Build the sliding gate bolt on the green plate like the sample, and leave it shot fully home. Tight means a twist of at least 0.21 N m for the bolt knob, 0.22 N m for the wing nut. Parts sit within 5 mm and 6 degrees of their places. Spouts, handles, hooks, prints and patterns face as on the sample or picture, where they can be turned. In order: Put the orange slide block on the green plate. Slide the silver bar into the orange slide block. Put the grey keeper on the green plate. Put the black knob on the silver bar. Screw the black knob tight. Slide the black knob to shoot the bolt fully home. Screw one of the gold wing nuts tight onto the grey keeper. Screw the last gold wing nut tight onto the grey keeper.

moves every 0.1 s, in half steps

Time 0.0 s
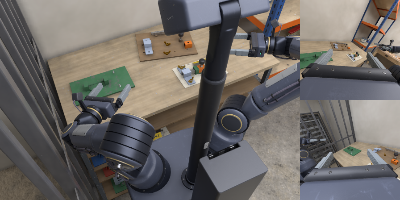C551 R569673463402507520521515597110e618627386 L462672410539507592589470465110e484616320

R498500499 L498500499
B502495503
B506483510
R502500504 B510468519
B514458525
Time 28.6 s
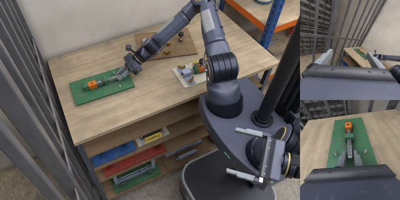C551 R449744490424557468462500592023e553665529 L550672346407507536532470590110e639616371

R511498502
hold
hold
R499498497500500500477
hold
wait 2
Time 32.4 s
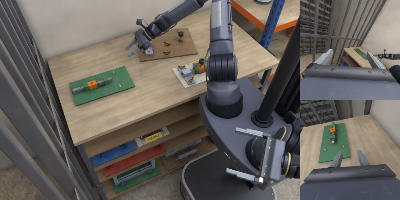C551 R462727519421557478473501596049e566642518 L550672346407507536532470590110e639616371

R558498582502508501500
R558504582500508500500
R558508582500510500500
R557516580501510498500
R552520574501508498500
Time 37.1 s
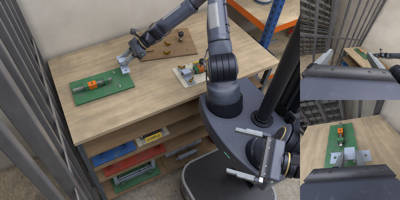C551 R452731501423558472466500594032e560648522 L550672346407507536532470590110e639616371

R451512416500490500500
R465518438500492500500
R478518461
R492510483
hold
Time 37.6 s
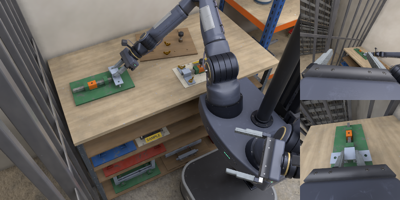C551 R445736489425558469462500592032e549654524 L550673346407507536532470590110e639616371

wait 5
R503496499
hold
hold
hold
R503512499
R503528499499498502500
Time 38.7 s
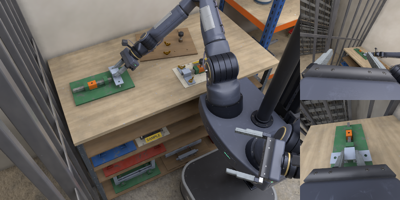C551 R445737489425558469462500592032e549655525 L550673345407507536532470590110e639616371

R503528499
R503520499
R501516498
R501512498
R501506498
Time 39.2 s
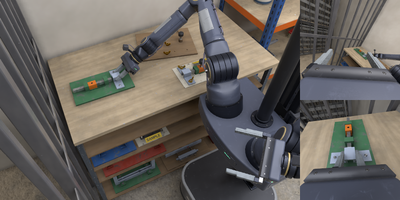C551 R445743489425557468461500592032e549663528 L550673346407507536532470590110e639616371

hold
hold
R501502498501500498510
hold
R501502498500500500500
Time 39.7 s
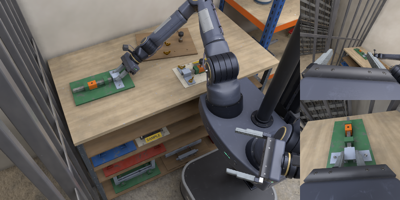C551 R445743489425558468461500592032e548663528 L550673345407507536532470590110e639616371

hold
hold
R501498498
R503486499
R503468499
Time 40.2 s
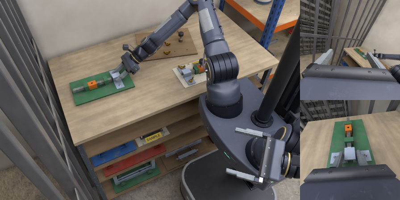C551 R445742489425558468461500592042e549662528 L550673346407507536532470590110e639616371

R513452509508494498500
R535442526521486497500
R556446545532478495506
R568458556541472494500
R574470562543466493500
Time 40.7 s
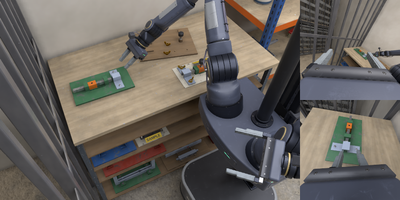C551 R458729500433569472444479580047e554637513 L550673345407507536532470590110e639616371

R578480567542464492500
R578484567540462491500e516454451
R578488567541460489500
R578490567538458490500
R579492568537456489500
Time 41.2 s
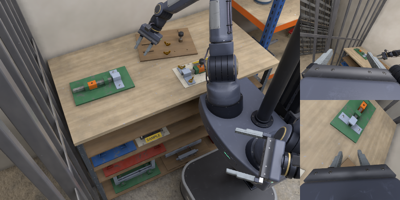C551 R480725519450584478418461542048e559626501 L550673345407507536532470590110e639616371

R581494569535454487500
R579496565533456486500
R581498569532454485500e506494492
R579500565527452485500
R579502565526452484500
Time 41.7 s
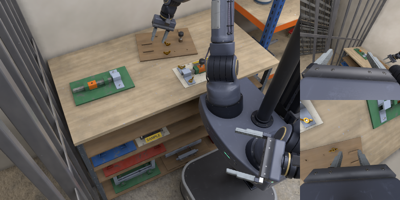C551 R502725537469594486406468491048e562624498 L550673345407507536532470590110e639616371

R579502568526450484500
R579504568524450482500
R581506567521450480500
R581510567519450479500e510516521
R579514565515450478500e517522528
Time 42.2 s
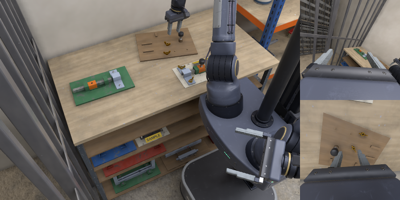C551 R524727556491600496418490443048e566627503 L550672346407507536532470590110e639616371

R565518554512458482500e526528532
R546524539509470487500
R527520521504482493500
R510508507502494497500
hold
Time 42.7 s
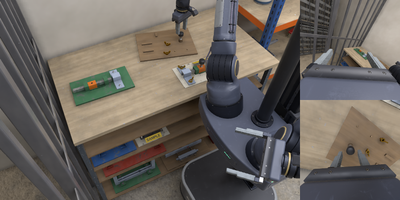C551 R533732564500600500431500428048e571632509 L550672346407507536532470590110e639616371

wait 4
R497498498
hold
R499498497
hold
hold
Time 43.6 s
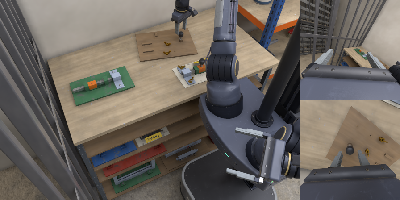C551 R532731564500600500431500428048e571632509 L550672346407507536532470590110e639616371

R502512497
R503526495
R503532495
R501528496
R499514497
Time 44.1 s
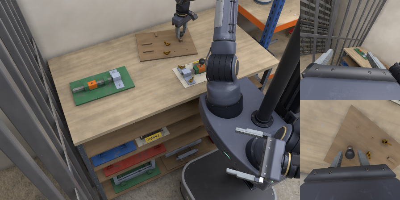C551 R533738563500600500431500428048e571635511 L550672346407507536532470590110e639616371

hold
R501498498
R501498498500500500460
R500498500500500500460
R500498500500500500460
hold
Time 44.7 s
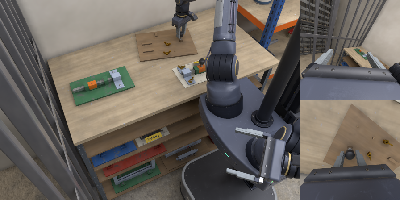C551 R533738563500600500431500428030e571635511 L550672346407507536532470590110e639616371

R501498498500500500465
hold
R499498497
hold
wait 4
R501478498
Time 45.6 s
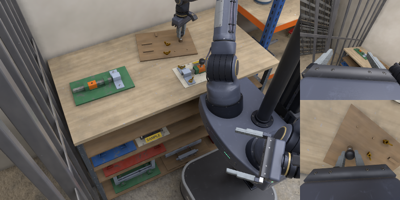C551 R533738563500600500431500428028e571635511 L550672346407507536532470590110e639616371

R498458496500496500500
R477450480500480500500
R455452463500462500500
R435460449500448500500e478476475
R424472441500438500500e476484482
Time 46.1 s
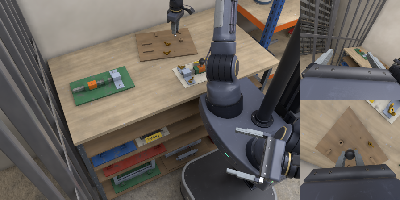C551 R522726555500600500457500410028e569629505 L550672346407507536532471590110e639616371

R419480438500434500500e480492491
R423484439500434500500e481498499
R422488437500434500500e479504505
R422490440500436500500e479510510
R421492439500434500500
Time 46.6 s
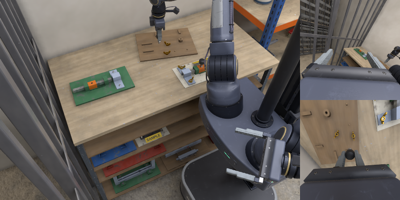C551 R500723538500600500519500402028e562629505 L550673346407507536532470590110e639616371

R421492439499434502500
R423494439499434502500
R421494439502434501500
R421494439502436501500
R420496436500434500500
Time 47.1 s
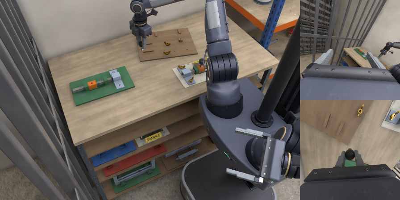C551 R478721522500600500573500432028e553637512 L550672345407507536532470590110e639616371

R422498440500434500500e440538517
R421498439499434502500e434538511
R422498437501434503500
R423500439502434501500
R423500439502434501500
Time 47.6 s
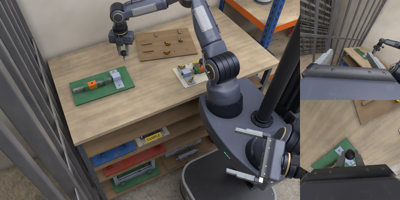C551 R456722505500600500599500489028e534648516 L550673345407507536532470590110e639616371

R422502437500434500500
R421502439500434500500
R422504440501434503500
R423506439501434503500
R423508439502434501500
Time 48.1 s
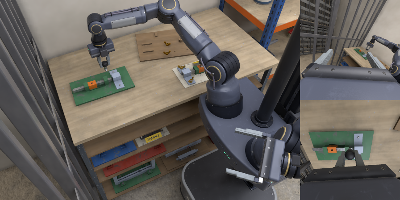C551 R433723489500600500586500551028e512662509 L550673345407507536532470590110e639616371

R425510440502434501500
R429514445499438502500
R447518457499452502500
R464520471501468503500
R483510486502484501500
